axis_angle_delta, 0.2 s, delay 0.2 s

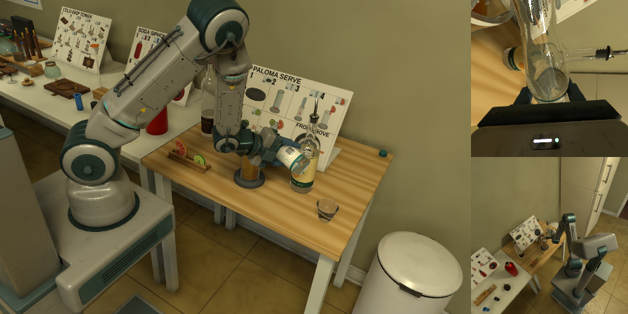R 534 -259 175, 72 -57 -40, 28 -29 91, 61. Base. Camera -302 -602 774, 69 44 -57, 57 -82 4

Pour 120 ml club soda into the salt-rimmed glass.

position: 0.0 0.3 -0.7; rotation: 0.98 -0.20 0.00 12.9; gripper: 4.6
